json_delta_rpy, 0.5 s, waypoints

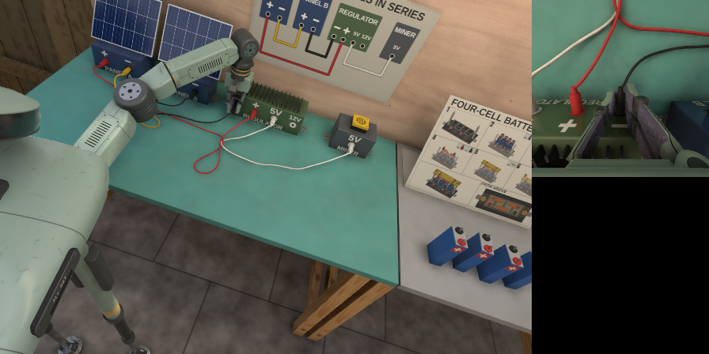R 763 -373 1015, 0 0 -100, 18 98 0, 16. Base. Camera -163 -396 1761, 64 -12 -76, 7 -98 21

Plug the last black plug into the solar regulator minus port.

{"arm": {"position": {"x": -0.9, "y": -0.5, "z": 0.0}, "rotation": {"roll": 0.0, "pitch": 0.1, "yaw": -0.1}, "grip": 0.28}, "base": {"forward": 0.1, "left": -0.1, "turn_left": 0.0}}
